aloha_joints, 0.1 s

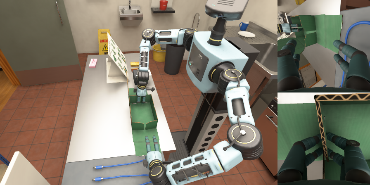R joints 85 29 -117 105 73 -63 -7, 412 -87 20, 6 0 -100, 2 100 0, 0, tips 18 -3 128, 19 11 130, -19 7 125, -19 -7 126. L joints 79 75 -109 77 151 -73 -117, 421 345 102, -3 -79 -61, 5 60 -80, 78, tips 19 28 131, 19 -66 131, -19 -66 131, -19 32 131. Torso joints 779. Base. Camera 548 727 834, -11 -74 -66, -99 13 2
[1.371, 1.310, -1.910, 1.336, 2.627, -1.279, -2.046, 0.70, 0.019, 0.028, 0.131, 0.019, -0.066, 0.131, -0.019, -0.066, 0.131, -0.019, 0.032, 0.131, 1.490, 0.507, -2.040, 1.828, 1.281, -1.092, -0.129, 0.00, 0.018, -0.003, 0.128, 0.019, 0.011, 0.130, -0.019, 0.007, 0.125, -0.019, -0.007, 0.126, 0.779, 0.000, 0.000, 0.000]

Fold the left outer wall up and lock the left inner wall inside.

[1.263, 1.234, -1.884, 1.141, 2.724, -1.355, -2.141, 0.66, 0.019, 0.023, 0.131, 0.019, -0.066, 0.131, -0.019, -0.067, 0.131, -0.019, 0.027, 0.131, 1.477, 0.561, -2.035, 1.851, 1.270, -1.027, -0.155, 0.00, 0.018, 0.007, 0.123, 0.019, 0.002, 0.127, -0.019, -0.004, 0.120, -0.019, 0.004, 0.120, 0.779, 0.000, 0.000, 0.000]
